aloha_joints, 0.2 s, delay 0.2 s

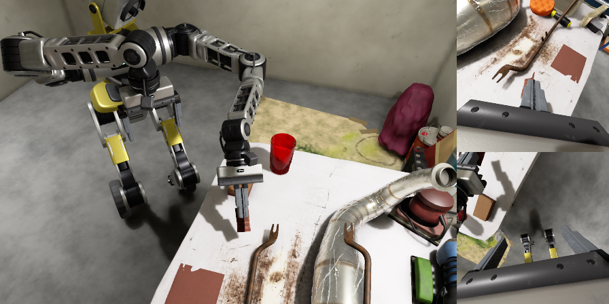R joints 125 9 -105 65 -55 97 -126, 477 -29 254, 0 0 -100, 0 -100 0, 110. L joints 89 26 -93 68 -112 45 33, 695 104 87, 68 -25 -69, -33 -94 2, 2. Torso joints 196. Camera 1112 -142 772, -64 32 -70, 45 89 -1
[1.559, 0.451, -1.616, 1.184, -1.948, 0.784, 0.577, 0.02, 2.178, 0.157, -1.825, 1.141, -0.967, 1.697, -2.196, 1.00, 0.196]

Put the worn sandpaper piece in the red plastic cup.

[1.695, 0.567, -1.578, 1.262, -1.753, 1.148, 0.610, 0.00, 2.178, 0.157, -1.825, 1.142, -0.968, 1.696, -2.196, 1.00, 0.196]
